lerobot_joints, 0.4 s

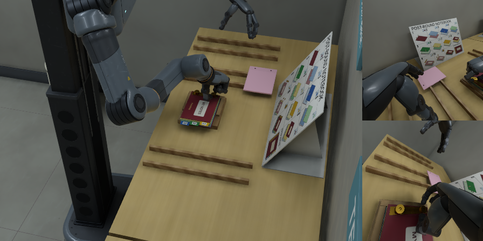R joints 22 34 -76 106 9 -46 34, 385 49 43, 1 -1 -100, 60 80 0, 12, tips 16 26 107, 25 64 108, 6 45 64, -14 43 57. L joints -16 67 -8 118 85 -43 6, 435 298 158, -17 -45 -88, -96 27 5, 96, tips 17 12 122, 29 -105 124, 6 -107 125, -18 -107 121. Torso joints 851. Base. Camera 552 -1443 1288, -14 73 -67, 98 17 -2
{"right_j1.pos": 21.9, "right_j2.pos": 33.5, "right_j3.pos": -75.9, "right_j4.pos": 105.9, "right_j5.pos": 8.6, "right_j6.pos": -45.8, "right_j7.pos": 33.8, "right_grip.pos": 13, "right_thumb_x.pos": 16.0, "right_thumb_y.pos": 25.5, "right_thumb_z.pos": 107.4, "right_index_x.pos": 25.5, "right_index_y.pos": 63.5, "right_index_z.pos": 108.3, "right_middle_x.pos": 5.6, "right_middle_y.pos": 44.7, "right_middle_z.pos": 64.2, "right_ring_x.pos": -13.5, "right_ring_y.pos": 42.8, "right_ring_z.pos": 56.9, "left_j1.pos": -16.3, "left_j2.pos": 67.2, "left_j3.pos": -8.3, "left_j4.pos": 117.9, "left_j5.pos": 84.7, "left_j6.pos": -42.5, "left_j7.pos": 6.0, "left_grip.pos": 100, "left_thumb_x.pos": 17.2, "left_thumb_y.pos": 12.0, "left_thumb_z.pos": 121.7, "left_index_x.pos": 29.0, "left_index_y.pos": -105.2, "left_index_z.pos": 123.8, "left_middle_x.pos": 5.6, "left_middle_y.pos": -106.5, "left_middle_z.pos": 124.8, "left_ring_x.pos": -18.0, "left_ring_y.pos": -106.6, "left_ring_z.pos": 120.8, "t1.pos": 850.7, "forward.pos": 0.0, "left.pos": 0.0, "turn_left.pos": 0.0}

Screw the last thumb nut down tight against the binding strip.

{"right_j1.pos": 54.2, "right_j2.pos": 38.1, "right_j3.pos": -96.9, "right_j4.pos": 103.7, "right_j5.pos": 59.1, "right_j6.pos": -26.6, "right_j7.pos": -10.3, "right_grip.pos": 18, "right_thumb_x.pos": 17.0, "right_thumb_y.pos": 23.5, "right_thumb_z.pos": 107.4, "right_index_x.pos": 26.0, "right_index_y.pos": 68.5, "right_index_z.pos": 108.8, "right_middle_x.pos": 5.6, "right_middle_y.pos": 44.2, "right_middle_z.pos": 73.1, "right_ring_x.pos": -13.4, "right_ring_y.pos": 40.4, "right_ring_z.pos": 65.5, "left_j1.pos": -16.5, "left_j2.pos": 67.3, "left_j3.pos": -8.1, "left_j4.pos": 118.0, "left_j5.pos": 84.8, "left_j6.pos": -42.5, "left_j7.pos": 6.0, "left_grip.pos": 100, "left_thumb_x.pos": 17.0, "left_thumb_y.pos": 12.7, "left_thumb_z.pos": 122.0, "left_index_x.pos": 28.5, "left_index_y.pos": -104.9, "left_index_z.pos": 123.9, "left_middle_x.pos": 5.6, "left_middle_y.pos": -107.3, "left_middle_z.pos": 124.3, "left_ring_x.pos": -18.0, "left_ring_y.pos": -105.7, "left_ring_z.pos": 121.3, "t1.pos": 850.1, "forward.pos": 0.0, "left.pos": 0.0, "turn_left.pos": 0.0}
